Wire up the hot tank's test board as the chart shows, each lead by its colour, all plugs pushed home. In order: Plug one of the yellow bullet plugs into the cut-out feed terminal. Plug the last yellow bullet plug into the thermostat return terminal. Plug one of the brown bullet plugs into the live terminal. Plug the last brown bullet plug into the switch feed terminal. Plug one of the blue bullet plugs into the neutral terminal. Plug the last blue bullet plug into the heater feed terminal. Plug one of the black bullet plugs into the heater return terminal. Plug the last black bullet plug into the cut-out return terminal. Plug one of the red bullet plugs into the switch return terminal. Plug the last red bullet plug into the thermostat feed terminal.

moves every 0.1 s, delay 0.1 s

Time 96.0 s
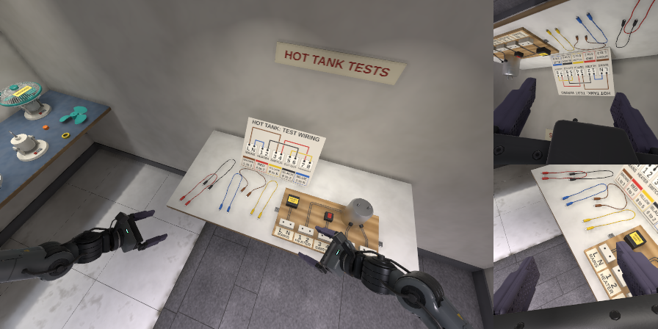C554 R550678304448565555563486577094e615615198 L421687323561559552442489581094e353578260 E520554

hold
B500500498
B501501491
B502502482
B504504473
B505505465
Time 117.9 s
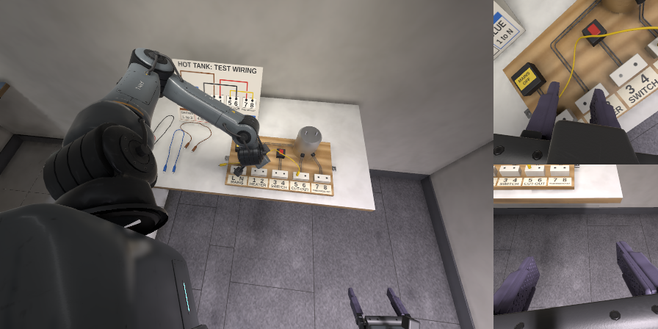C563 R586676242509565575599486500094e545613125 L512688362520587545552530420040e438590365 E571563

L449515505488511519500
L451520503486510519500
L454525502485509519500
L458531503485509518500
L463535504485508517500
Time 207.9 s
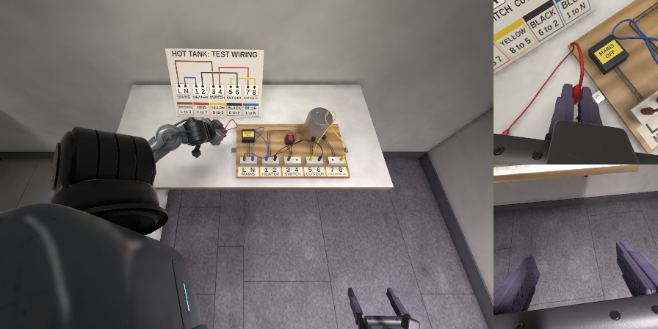C563 R586676242509565575599486500094e545613125 L478677382533574558572519434010e397631287 E571563

L551498482505498483500
L548498481505496485500
L548499479505493487500
L548500479504491489500
L547500481504489491500
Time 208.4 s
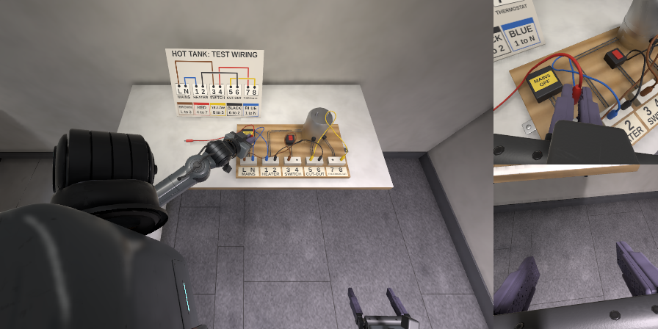C563 R586676242509565575599486500094e545613125 L507676372550556567579503439010e412640275 E571563

L546500484504487493500
L546502486503485495500e557512491
L546505489502484498500e558511506
L545506493502483500500e563508514
L542510496501484502500e564503519
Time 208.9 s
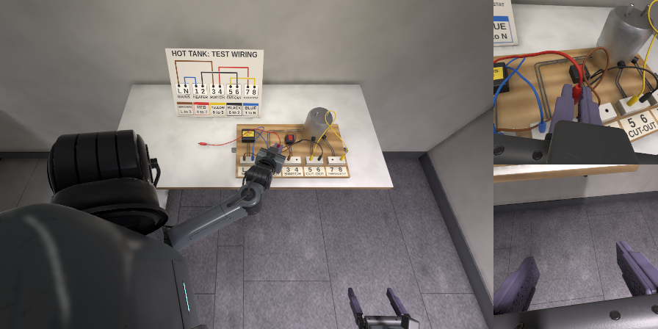C563 R586676241509565575599486500094e545613125 L531677363539546580590496458010e443648267 E571563

L537515499500486503500e560498519
L528518501500490502500e548495512
L519520501500494501500e531495511
L510521500e515497514
L504518501e506499510
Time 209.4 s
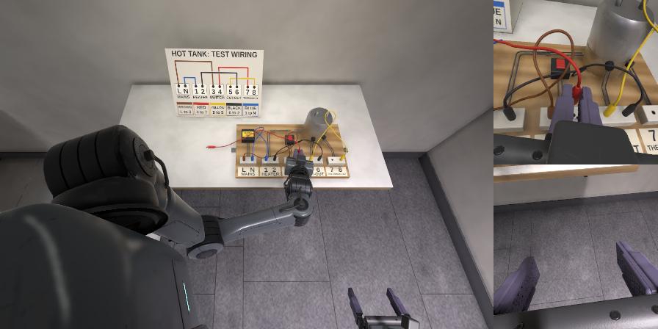C563 R587676242509565575599486500094e545613125 L552686362517545588598500482010e471647276 E571563

L501511501e502500504
hold
hold
hold
hold
L500505500
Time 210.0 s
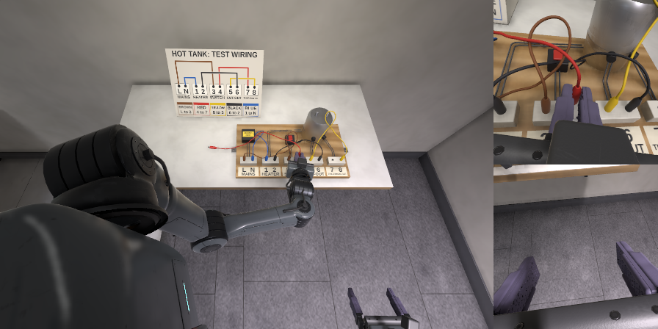C563 R586676242509565575599486500094e545613125 L553691362516545588598500482010e473647278 E571563

L500510500
L500510500
L500507500
L500505500
L500506500
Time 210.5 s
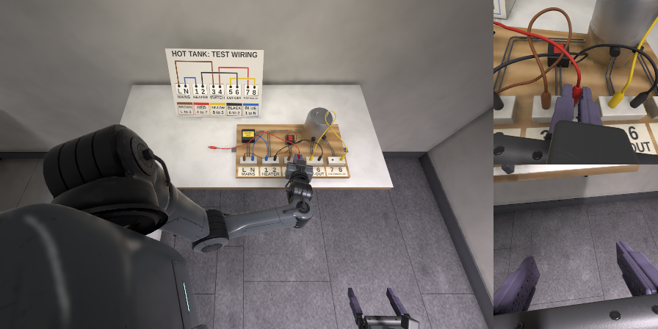C563 R586676242509565575599486500094e545613125 L553695362516545588598500482010e474646279 E571563

L499507499
L498509499
L497512498
L495515497
L494517496
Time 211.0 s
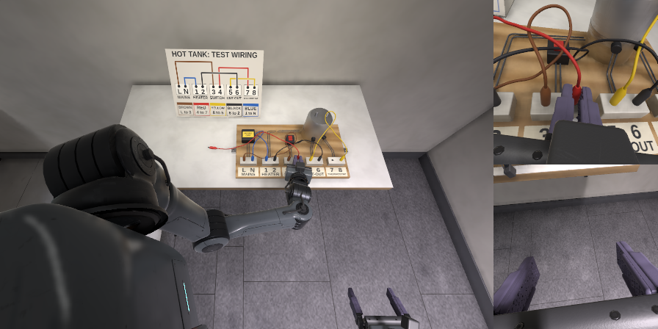C563 R587676242509565575599486500094e545613125 L553697362517543589598499482010e474646278 E571563

L492517495
L492517495
hold
L494511496
L496507498
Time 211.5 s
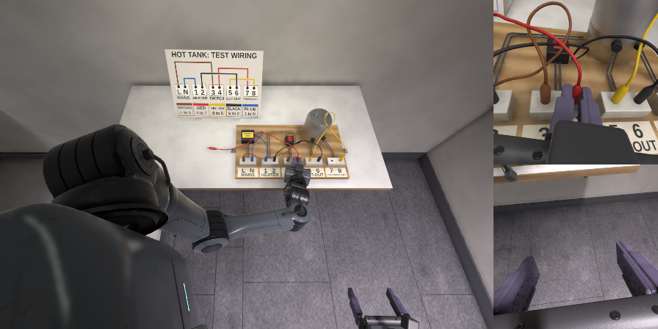C563 R587676242509565575599486500094e545613125 L553698361518541590598498481010e473646278 E571563

L498503499
L499499500
L500499500
hold
hold
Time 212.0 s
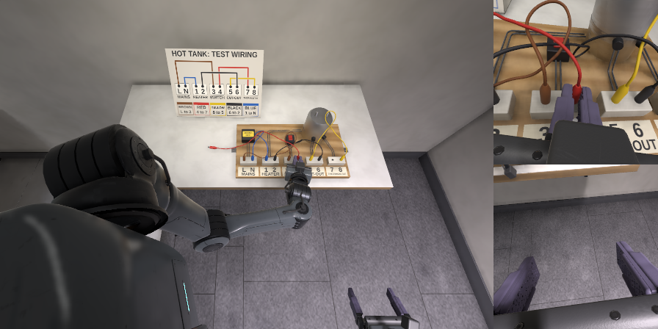C563 R586676242509565575599486500094e545613125 L553698362517545588598500482010e474646279 E571563

L500498500500500500510
L500498500500500500508
hold
hold
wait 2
L499500498
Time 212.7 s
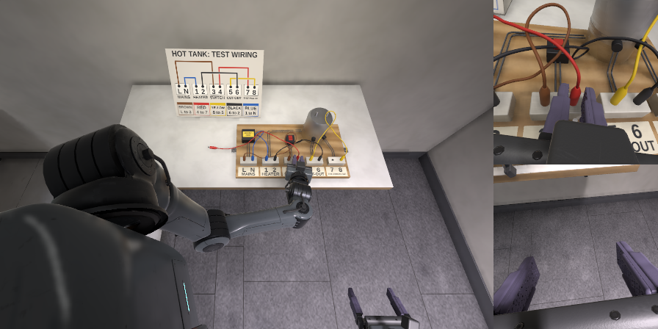C563 R586676242509565575599486500094e545613125 L553697362517545588598499482018e474646279 E571563

L497492492
L494481485500500501500
L490468484498503504500
L486458488497507507500
L476456499496510510500e469506502
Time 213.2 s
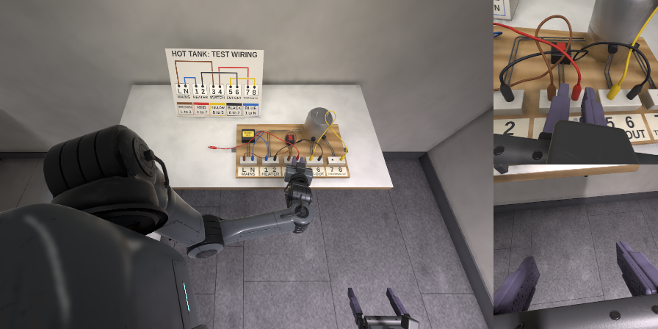C563 R586676241509565575599486500094e545613125 L551689356517547587598502480018e469647275 E571563

L467460509495512513522
L459472521494513514500
L454484531493512514500
L452492536492512514500
L452496537490512514500
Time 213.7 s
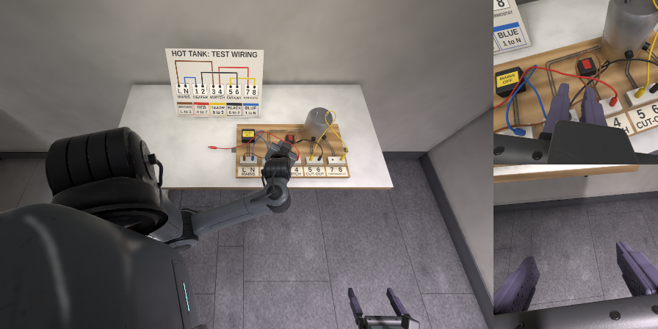C563 R586676241509565575599486500094e545613125 L531671364523561576588520457024e451650280 E571563

L451499534489512515500
L450501529488513516500
L451504520487514517500
L453506511487514517500
L456509503487514517500
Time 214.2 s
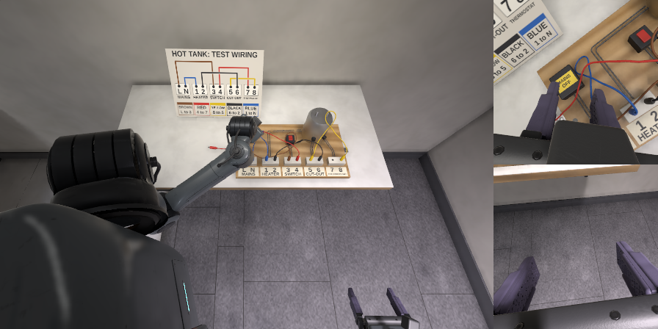C563 R586676242509565575599486500094e545613125 L504670381518581555566532432040e436648291 E571563

L458511499486514517500
L460514497487514516500
L462516495487515516500
L465519494487515516500
L466521497488515516500
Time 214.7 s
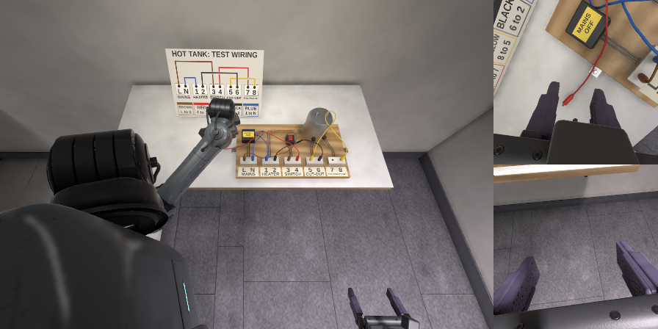C563 R586676242509565575599486500094e545613125 L481677380502596529533527409040e433647293 E571563

L468524501489516517500
L471526503489516516500
L474529505489515515500
L478530505490514514500
L483527505492512511500
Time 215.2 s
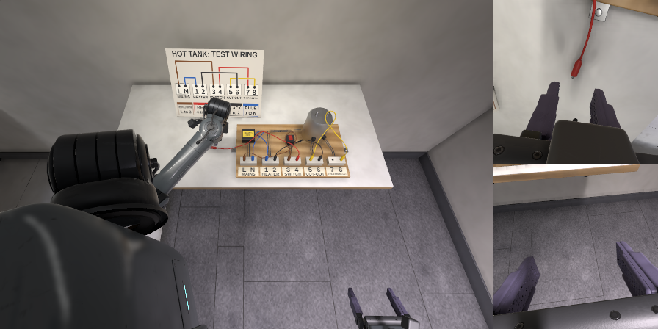C563 R586676242509565575599486500094e545613125 L463691381477597511497510401040e428645300 E571563

L487522504495509508500
L493513502498505504500
hold
L501500499500500500500
hold
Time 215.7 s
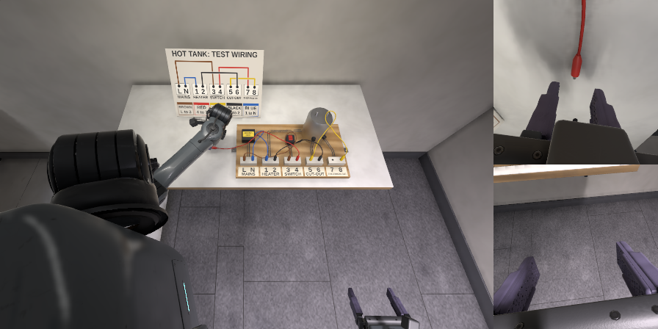C563 R586676242509565575599486500094e545613125 L457701382466594506482500402040e427644304 E571563

hold
hold
L504504501500499503483
L507508501501497506500
L507511502501497507500
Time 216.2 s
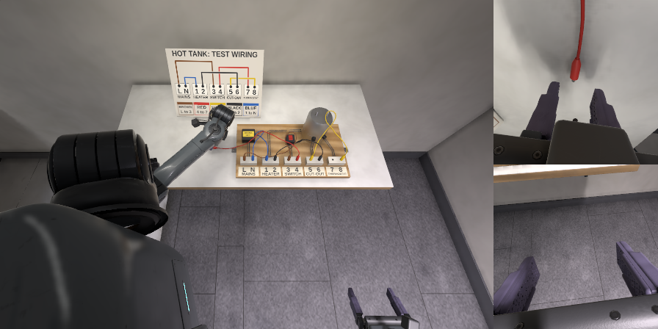C563 R586676241509565575599486500094e545613125 L459702382463593506483500401040e427644305 E571563

L506514502501498507500
L504514501501499504500
L501512500
L499510499
L500507500
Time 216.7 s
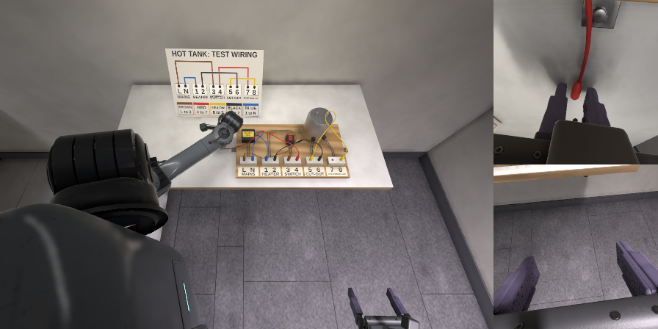C563 R586676242509565575599486500094e545613125 L461709383455589506486500401023e429642312 E571563

L501504500
hold
L500501500500500500477
hold
hold
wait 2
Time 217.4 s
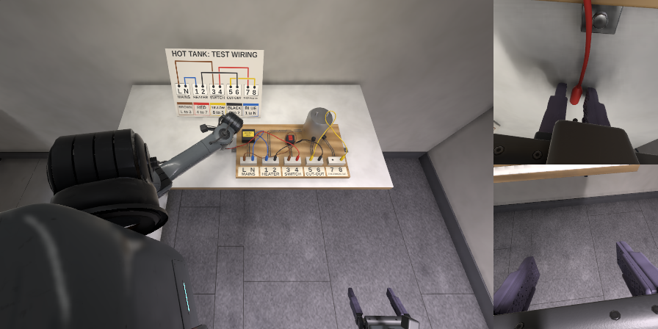C563 R586676242509565575599486500094e545613125 L461710383455589506486500401018e430643312 E571563

L500501500
hold
hold
L504489500500499499500
L509475500501498498500
L518465501504496493500
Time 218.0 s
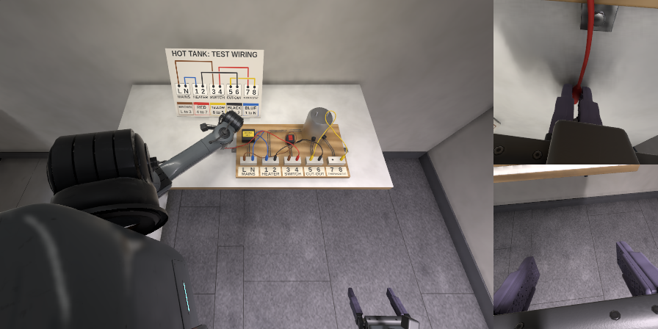C563 R586676241509565575599486500094e545613125 L461708383456589506487500401010e430643312 E571563

L527460501507493488500
L538461501509490485500e507503498
L546464502511488482500e513504499
L551471501512488481500
L552478499511488481500
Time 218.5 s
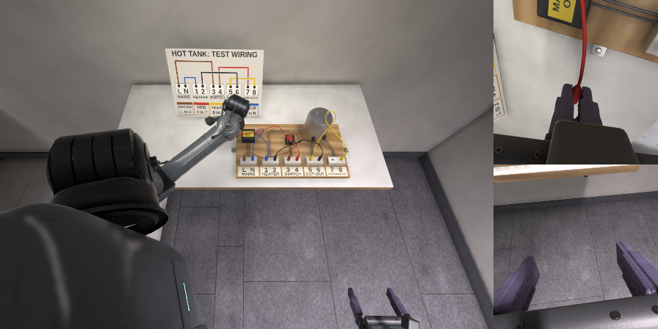C563 R586676242509565575599486500094e545613125 L482686383480597516507518402010e432644310 E571563

L552483497511488481500
L552486497511488480500
L552490495511488480500
L553492494510487480500
L554493493509486480500
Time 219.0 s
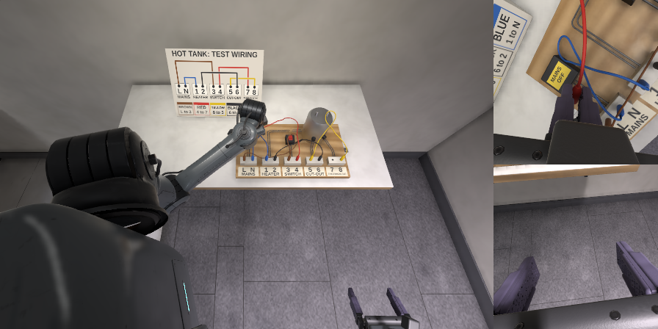C563 R586676242509565575599486500094e545613125 L511678381510593535539529413010e442647304 E571563

L554493493509486481500
L555494492508486481500e530502483
L555496491508486481500e537502476
L558497489508486481500e537500477
L559498489508486481500
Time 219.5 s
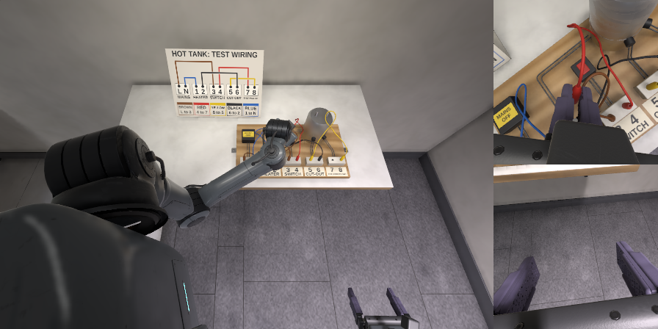C563 R586676242509565575599486500094e545613125 L542675377530578555571521432010e458649295 E571563

L560499488509487482500
L560502485509488484500
L558506483509490486500
L555510483509493488500
L546516483508495490500
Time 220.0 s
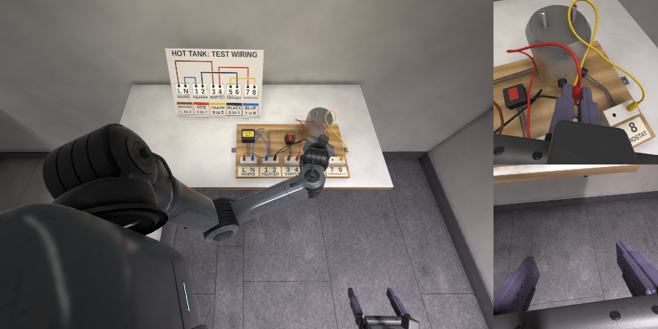C563 R586676242509565575599486500094e545613125 L575676369536557574588505453010e480645286 E571563

L537520483507497492500
L526523487504499496500
L517523491502500498500
L509522496
L504519498
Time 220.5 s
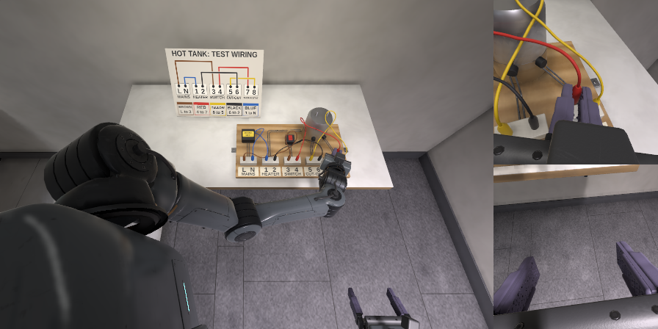C563 R586676242509565575599486500094e545613125 L591687362538545581590500457010e495637284 E571563

L502511499
hold
hold
hold
hold
L499505500
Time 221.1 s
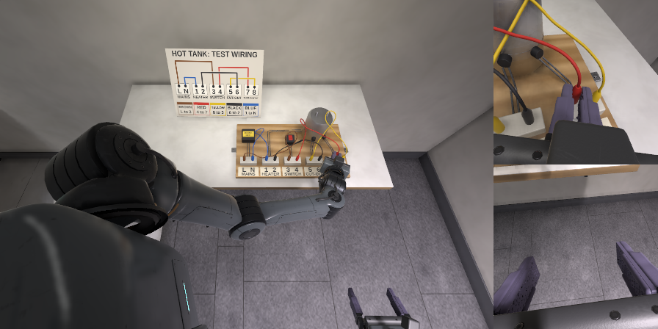C563 R586676242509565575599486500094e545613125 L592691362538546580590500457010e497636285 E571563

L499510500
L500510500
L500507500
L500506500
L500506500
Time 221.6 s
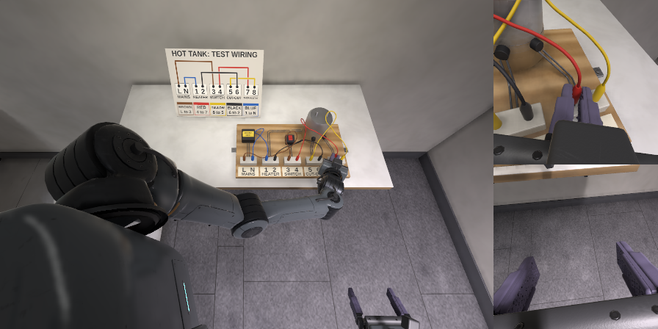C563 R586676242509565575599486500094e545613125 L591695362538546580590500457010e499635286 E571563

L499507500
L498510499
L496513499
L495515498
L493517497
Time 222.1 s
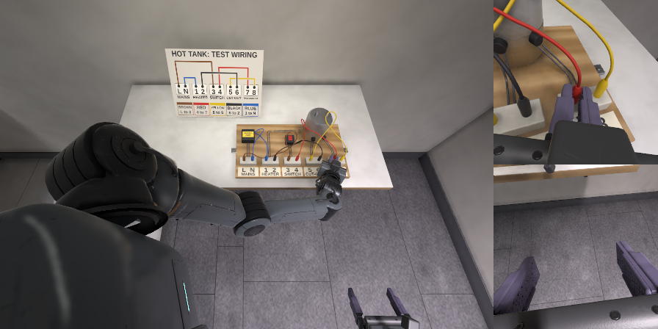C563 R587676242509565575599486500094e545613125 L591698362539544581590499457010e500634287 E571563

L492519496
L491519496
L491518496
L493514497
L495509498
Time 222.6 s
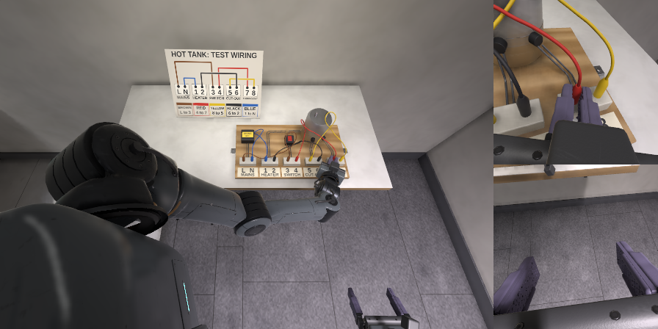C563 R587676242509565575599486500094e545613125 L591698362539541582590499457010e500634287 E571563

L497504499
L499500500
L499499500
hold
hold
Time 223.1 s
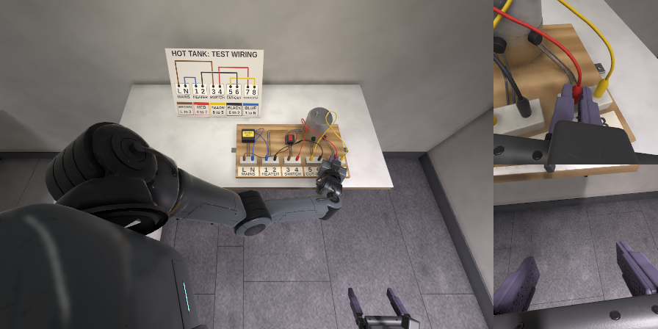C563 R586676242509565575599486500094e545613125 L592698362539545580590500457010e500634287 E571563

L500500500500500500500
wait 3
L500500500500500500510
L500500500500500500508
hold
hold
L498497497
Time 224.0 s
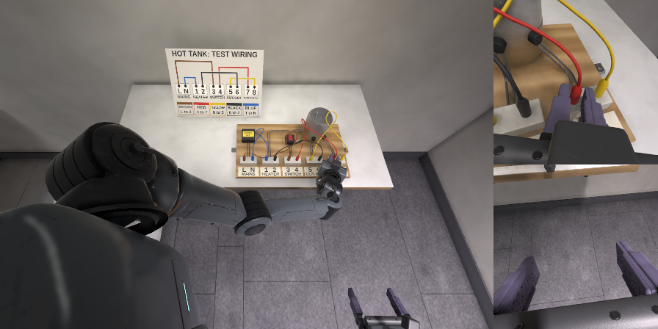C563 R586676242509565575599486500094e545613125 L592698362539545580590500457018e501634287 E571563

L495489490
L493484484499501498500
L496482483497506491500
L498481487494511486500
L499482490492515484500
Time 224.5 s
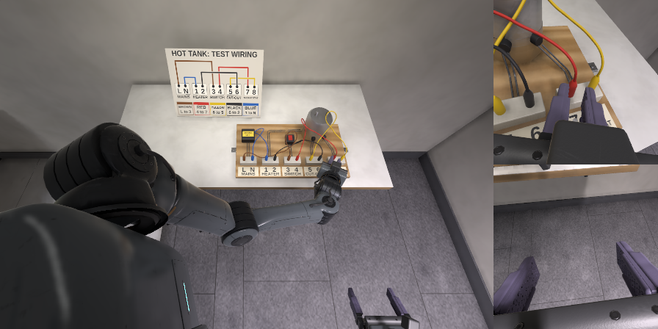C563 R587676241509565575599486500094e545613125 L590692356544545578588493453018e490640281 E571563

L502482490489517486540
L502482489486517490540
L500482488484517496540
L497484487482514504540
L495486486481510510540
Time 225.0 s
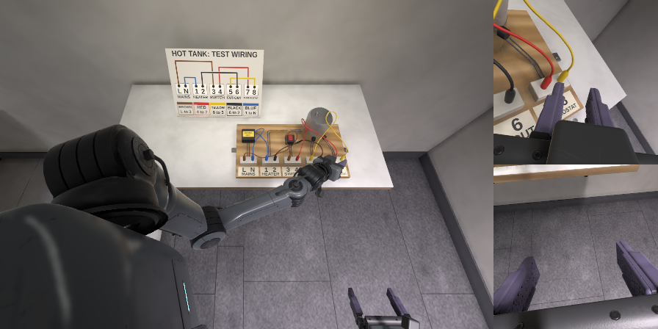C563 R586676242509565575599486500094e545613125 L590682350571547553569465437030e470647282 E571563

L494488486483505515540
L493490487485501519536
L492490487487497522500
L491488487492494523500
L489486487497491522500
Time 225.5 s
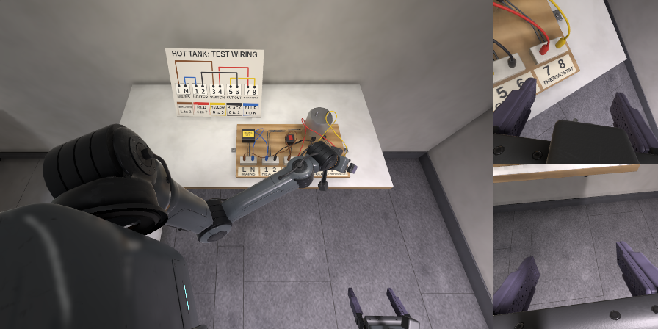C563 R586676241509565575599486500094e545613125 L585675342556579525574465443094e476646287 E571563

L488485487503490520500
L487483486511490517500e509475572
L488486490513491513500e509474558
L491494498508494507500e507484528
hold
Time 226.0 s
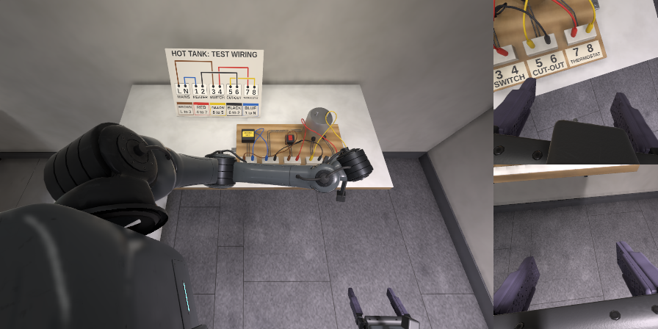C563 R586676242509565575599486500094e545613125 L580667334525589538589495454094e480636321 E571563

hold
hold
hold
hold
L500500501
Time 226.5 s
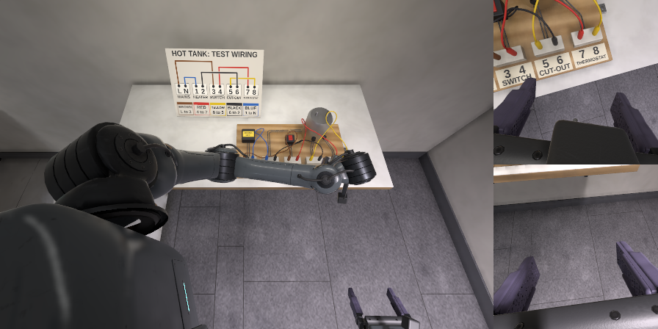C563 R586676242509565575599486500094e545613125 L578666334520588543590500457094e481635322 E571563

hold
hold
hold
hold
hold
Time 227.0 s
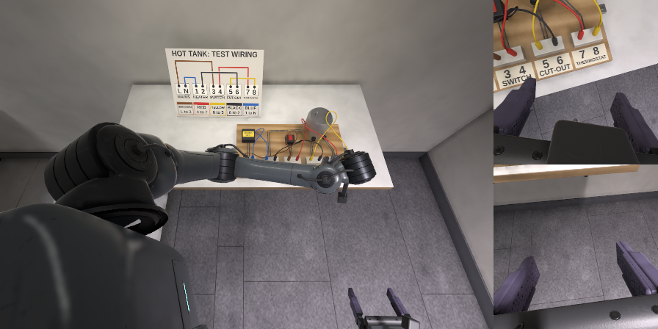C563 R586676242509565575599486500094e545613125 L578666334520588543590500457094e481635322 E571563

hold
